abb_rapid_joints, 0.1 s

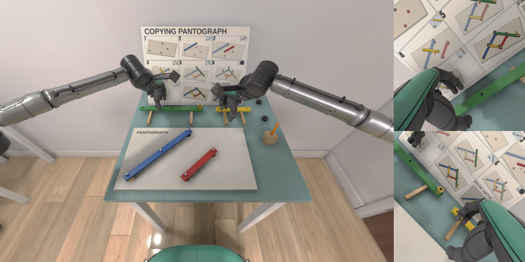R joints 75 43 -73 101 48 -66 45, 581 -111 74, -1 0 -100, 97 24 -1, 50, tips 15 14 124, 24 79 125, 6 80 125, -10 41 66, -21 39 60. L joints 85 37 -84 82 51 -60 51, 657 146 56, 0 0 -100, -100 4 0, 50, tips 14 -14 125, 23 -80 126, 6 -79 126, -10 -40 66, -21 -39 59. Torso joints 210. Base. Head 0 40. Camera 156 0 473, 64 0 -77, 0 -100 0
T_ROB_R: MoveAbsJ [75.4,43.5,-72.7,101.4,48.1,-66.4,45.3], vmax, fine, tool0;
T_ROB_R: g_MoveTo 49.9;
T_ROB_R: Set_thumb [15.3,14.3,124.3];
T_ROB_R: Set_index [23.8,78.8,125.3];
T_ROB_R: Set_middle [6.3,79.5,125.4];
T_ROB_R: Set_ring [-9.9,40.6,65.6];
T_ROB_R: Set_little [-21.3,38.7,59.6];
T_ROB_L: MoveAbsJ [84.5,37.0,-83.6,81.8,50.6,-59.7,51.3], vmax, fine, tool0;
T_ROB_L: g_MoveTo 50.3;
T_ROB_L: Set_thumb [14.4,-14.1,124.6];
T_ROB_L: Set_index [23.3,-79.6,125.8];
T_ROB_L: Set_middle [6.2,-79.2,125.5];
T_ROB_L: Set_ring [-9.8,-40.3,65.9];
T_ROB_L: Set_little [-21.2,-38.6,59.3];
Set_torso [209.5];
Set_base [0.0,0.0,0.0];
Set_head [0.0,40.4];

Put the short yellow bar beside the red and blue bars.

T_ROB_R: MoveAbsJ [76.8,39.1,-71.8,89.8,46.1,-66.7,47.6], vmax, fine, tool0;
T_ROB_R: Set_thumb [15.4,14.4,124.3];
T_ROB_R: Set_middle [6.3,79.6,125.3];
T_ROB_R: Set_ring [-9.9,40.5,65.7];
T_ROB_R: Set_little [-21.0,38.8,59.6];
T_ROB_L: MoveAbsJ [84.5,37.0,-83.6,81.8,50.7,-59.7,51.2], vmax, fine, tool0;
T_ROB_L: g_MoveTo 50.5;
T_ROB_L: Set_thumb [14.5,-14.2,124.6];
T_ROB_L: Set_index [23.2,-79.5,125.8];
T_ROB_L: Set_middle [6.2,-79.4,125.6];
T_ROB_L: Set_ring [-9.8,-40.3,66.0];
T_ROB_L: Set_little [-20.9,-38.5,59.0];
Set_base [0.0,0.1,0.0];
